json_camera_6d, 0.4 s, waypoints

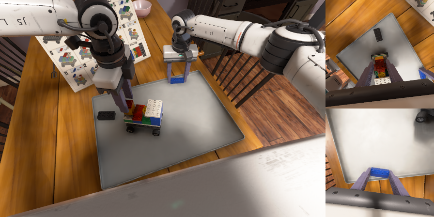R 67 -137 694, 0 54 84, -100 6 -3, 62. L -116 -20 476, 0 54 84, 14 -83 54, 44. Base. Head -14 57. Camera 1289, 0 -55 -84
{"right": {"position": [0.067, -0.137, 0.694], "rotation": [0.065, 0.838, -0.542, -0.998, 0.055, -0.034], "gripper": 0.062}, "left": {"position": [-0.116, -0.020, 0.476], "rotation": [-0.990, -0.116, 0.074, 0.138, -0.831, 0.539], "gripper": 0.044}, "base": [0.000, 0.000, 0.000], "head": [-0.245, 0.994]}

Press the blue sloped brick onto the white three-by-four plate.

{"right": {"position": [0.061, -0.144, 0.647], "rotation": [-0.086, 0.836, -0.542, -0.996, -0.072, 0.048], "gripper": 0.053}, "left": {"position": [-0.134, -0.037, 0.461], "rotation": [-0.946, -0.272, 0.176, 0.325, -0.794, 0.513], "gripper": 0.081}, "base": [0.000, 0.000, 0.000], "head": [-0.246, 0.994]}
